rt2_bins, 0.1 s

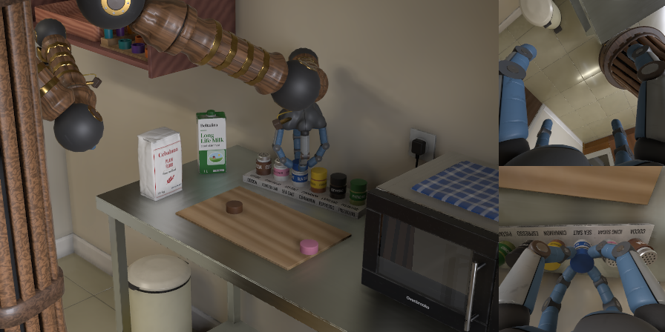R 776 -292 87, 0 0 -100, 80 60 0, 36, tips 0 -27 177, 28 0 177, 0 28 177, -28 0 177. L 439 271 163, 0 0 -100, 0 -100 0, 195, tips 0 110 179, 110 0 179, 0 -110 179, -110 0 179. Camera -1085 -1247 988, 79 47 -40, 52 -86 0

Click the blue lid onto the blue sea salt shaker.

0 128 128 124 128 128 128 228 128 128 128 128 128 128 128 128 128 128 128 128 128 128 128 128 128 128 0 128 128 128 128 128 128 128 128 128 128 128 128
